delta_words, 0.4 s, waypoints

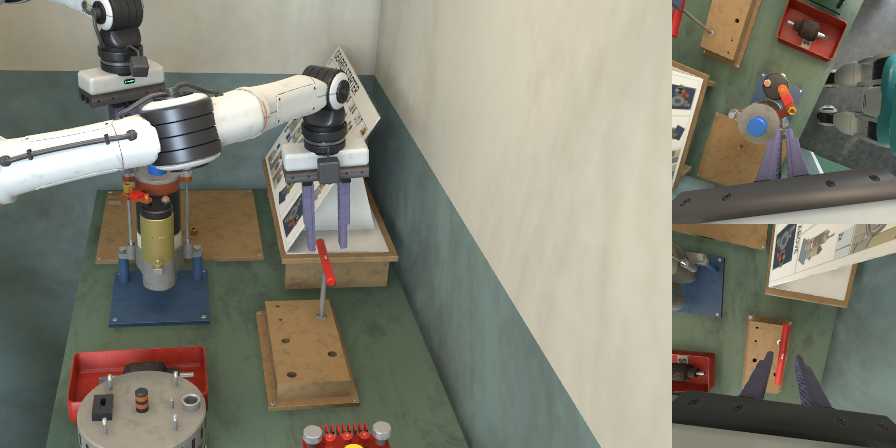R 30 668 1197, 8 100 1, 98 -8 16, 39. L -311 600 1297, 0 100 0, -77 0 -64, 9. Base. Camera 846, 3 47 88, 100 -7 0

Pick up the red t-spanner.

R right 0 tipaway 0 L up 1 cw 54 close 9 B500500500
